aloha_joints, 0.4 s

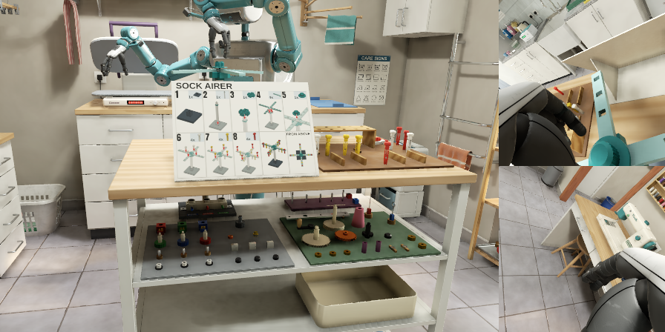R joints 18 66 39 102 71 -104 -3, 389 -551 1131, 0 0 -100, 100 0 0, 96, tips 15 -12 123, 21 106 124, 4 106 125. L joints 144 16 -112 93 115 -116 147, 432 154 1227, 2 0 -100, -9 -100 0, 28, tips 15 -17 124, 15 -76 125, 6 -44 74. Torso joints 319. Base. Camera 1560 1114 1208, -78 -56 -27, -59 81 2
[2.516, 0.282, -1.950, 1.628, 2.005, -2.018, 2.566, 0.29, 0.015, -0.017, 0.124, 0.015, -0.076, 0.125, 0.006, -0.044, 0.074, 0.307, 1.151, 0.676, 1.783, 1.232, -1.816, -0.060, 1.00, 0.015, -0.012, 0.123, 0.021, 0.106, 0.124, 0.004, 0.106, 0.125, 0.319, 0.000, 0.000, 0.000]

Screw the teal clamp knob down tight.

[2.523, 0.263, -1.981, 1.607, 2.030, -2.011, 2.559, 0.29, 0.015, -0.017, 0.124, 0.015, -0.077, 0.125, 0.006, -0.044, 0.074, 0.306, 1.150, 0.676, 1.782, 1.232, -1.816, -0.060, 1.00, 0.015, -0.012, 0.123, 0.021, 0.106, 0.124, 0.004, 0.106, 0.125, 0.320, 0.000, 0.000, 0.000]
